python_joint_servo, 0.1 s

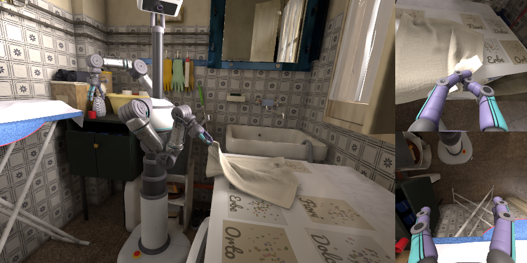R joints 151 -7 60 71 -22 -87 -31, 271 53 244, 0 0 -100, 0 100 0, 83, tips 0 -50 96, 8 49 97, -8 49 97. L joints -28 -12 -5 141 26 111 -74, -314 227 114, -76 27 -60, 25 96 11, 0, tips 0 1 95, 8 8 92, -8 -7 97. Torso joints 273. Camera -350 893 316, 13 -96 -23, -99 -15 5
right.servo_j([2.628, -0.128, 1.045, 1.243, -0.380, -1.524, -0.547])
right.gripper.move(0.083)
right.move_thumb(0.000, -0.050, 0.096)
right.move_index(0.008, 0.049, 0.097)
right.move_middle(-0.008, 0.049, 0.097)
left.servo_j([-0.495, -0.207, -0.079, 2.455, 0.459, 1.943, -1.289])
left.gripper.move(0.000)
left.move_thumb(0.000, 0.001, 0.095)
left.move_index(0.008, 0.008, 0.092)
left.move_middle(-0.008, -0.007, 0.097)
torso.move(0.273)

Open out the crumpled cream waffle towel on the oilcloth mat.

right.servo_j([2.627, -0.127, 1.044, 1.247, -0.381, -1.519, -0.546])
left.servo_j([-0.394, -0.207, 0.085, 2.470, 0.488, 1.927, -1.416])
left.move_thumb(0.000, -0.017, 0.082)
left.move_index(0.008, 0.015, 0.088)
left.move_middle(-0.008, 0.012, 0.087)
torso.move(0.274)
